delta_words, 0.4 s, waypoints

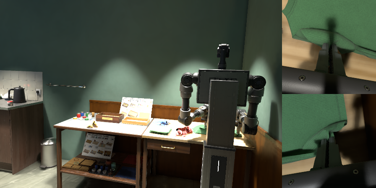R 983 567 1877, 5 98 19, 97 0 -26, 3. L 683 533 1940, 6 97 25, 97 0 -26, 5. Base. Camera 1423, 0 12 99, 100 -3 0

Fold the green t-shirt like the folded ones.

R away 1 tipaway 0 close 2 L up 1 away 2 tipaway 0 open 2 B500500500
